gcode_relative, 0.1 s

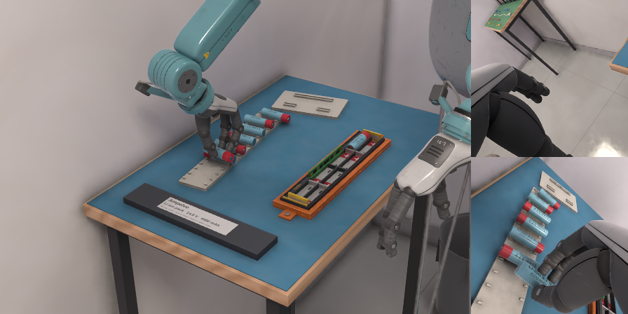R 289 -487 59, -2 -1 -100, -98 -18 2, 13, tips 15 33 124, 21 61 125, 4 62 125. L 282 -25 134, 0 0 -100, -100 0 0, 96, tips 15 12 123, 21 -106 124, 4 -106 125. Base. Camera 957 497 736, -50 -70 -51, -80 60 -3

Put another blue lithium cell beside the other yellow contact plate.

T1 G91 G1 X-4.2 Y8.0 Z0.0 A0.1 B-0.2 C-4.3 S0.0
